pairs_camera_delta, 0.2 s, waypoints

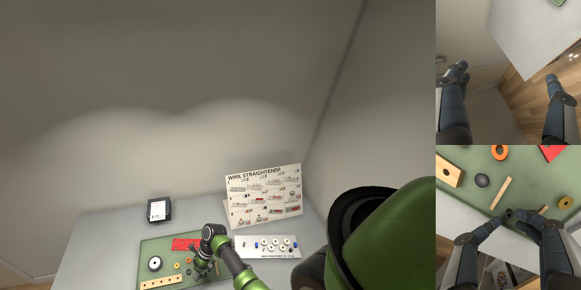R -58 550 887, 0 77 63, 64 -49 59, 22, tips 0 -20 146, 12 19 146, -12 19 147. L -427 510 536, -48 16 86, 44 90 7, 126, tips 0 75 145, 12 -74 147, -12 -74 147. Base. Camera 1838, 0 -77 -63

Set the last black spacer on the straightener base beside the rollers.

R: position x=+0 y=+4 z=+3 thumb thumb_x=+0 thumb_y=+0 thumb_z=+0 index index_x=+0 index_y=+0 index_z=+0 middle middle_x=+0 middle_y=+0 middle_z=+0 | L: position x=+0 y=+0 z=+0 | base forward=+0 left=+0 turn_left=+0.0
